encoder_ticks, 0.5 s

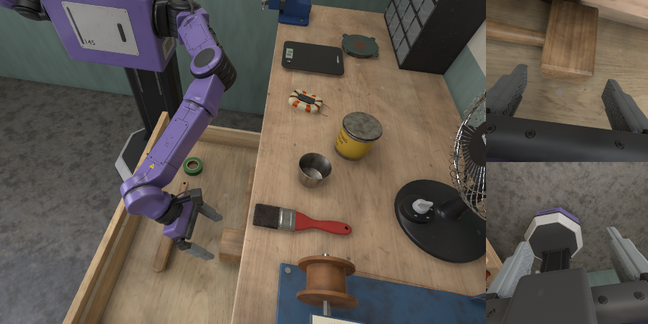R joints 140 43 60 97 88 114 -171, 480 -200 1028, 0 0 -100, 0 -100 0, 94. L joints 98 35 57 63 -79 -106 -23, 633 445 794, 5 71 -70, 100 0 6, 94. Torso joints 621. Camera 886 530 1476, -59 -5 -81, -15 99 5
3635,2532,2732,3154,3044,3340,98,94,3161,2445,2698,2764,1147,847,1781,94,621

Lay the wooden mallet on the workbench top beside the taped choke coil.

3635,2532,2732,3154,3044,3341,98,94,3103,2449,2678,2682,1090,964,1700,94,621
